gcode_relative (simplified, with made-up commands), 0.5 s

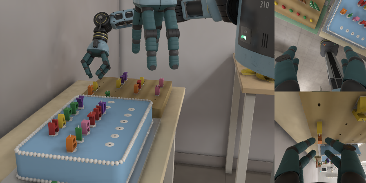R 505 -474 961, 23 54 -81, -92 40 0, 22, tips 19 -19 131, 19 19 131, -19 19 131, -19 -19 131. L 452 223 1185, 0 0 -100, 0 -100 0, 112, tips 19 66 131, 19 -66 131, -19 -66 131, -19 66 131. Base. Camera 603 815 1314, -19 -93 -31, -98 20 1

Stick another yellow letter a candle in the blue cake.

T1 G91 G1 X1.7 Y-0.5 Z-21.6 A0.0 B0.0 C0.0 S22.8
